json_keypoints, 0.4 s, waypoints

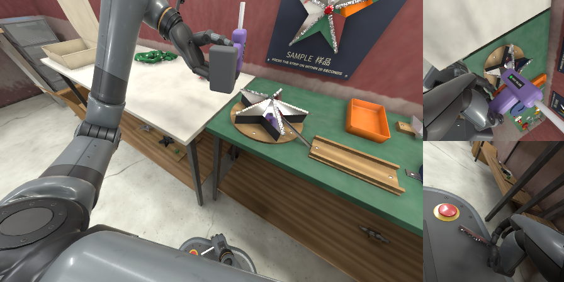R 209 9 253, -1 1 -100, 84 54 0, 0, tips 18 35 107, 24 53 108, 6 45 63, -14 42 57. L 518 72 1051, -17 -99 3, -7 4 100, 38, tips 17 -22 124, 27 -86 125, 6 -67 126, -14 -67 121. Base. Camera 127 18 1175, 65 15 -75, 23 -97 0
{"right": {"points": [209.6, 8.5, 373.1, 200.4, 3.7, 253.1, 217.3, 14.5, 253.0], "thumb": [17.6, 35.0, 107.4], "index": [24.5, 52.9, 108.0], "middle": [5.6, 45.0, 63.0], "ring": [-13.5, 42.3, 56.6]}, "left": {"points": [538.0, 190.0, 1047.0, 516.0, 73.0, 1079.4, 520.2, 70.5, 1021.9], "thumb": [16.9, -22.3, 124.3], "index": [27.2, -86.3, 124.9], "middle": [5.6, -66.6, 125.7], "ring": [-14.3, -66.7, 121.0]}, "base": [0.0, 0.0, 0.000]}

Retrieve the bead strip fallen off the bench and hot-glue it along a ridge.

{"right": {"points": [213.7, 6.6, 372.0, 206.4, -1.0, 252.0, 220.2, 13.5, 252.0], "thumb": [18.5, 40.8, 104.5], "index": [24.6, 50.5, 107.2], "middle": [5.6, 45.0, 62.9], "ring": [-13.3, 41.9, 56.8]}, "left": {"points": [537.4, 190.1, 1048.2, 516.6, 72.6, 1072.9, 519.6, 70.9, 1030.3], "thumb": [17.9, -37.3, 121.3], "index": [29.1, -79.1, 124.9], "middle": [5.6, -53.7, 120.6], "ring": [-15.3, -66.3, 121.0]}, "base": [0.0, 0.0, -0.001]}
